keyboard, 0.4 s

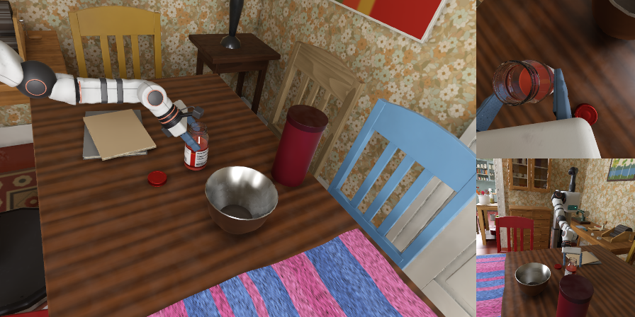R -39 604 764, 61 79 6, 10 0 -99, 96. Camera 719, 10 63 77, 99 -15 0

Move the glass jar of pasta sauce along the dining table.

> d3 f6 w6
